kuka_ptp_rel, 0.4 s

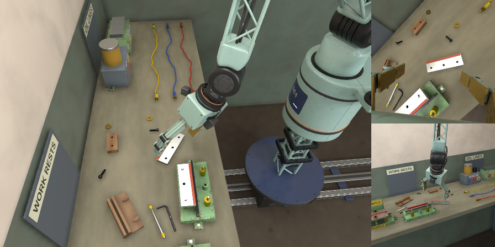R joints -27 40 129 53 -18 25, 698 243 99, 43 -5 -90, -73 -61 -31, 166. Torso joints 220. Base. Camera 718 784 849, -7 -64 -77, -100 10 0

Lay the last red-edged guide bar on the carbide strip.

PTP_REL {A1 -2.44, A2 5.06, A3 -0.18, A4 6.92, A5 -11.95, A6 -18.67}
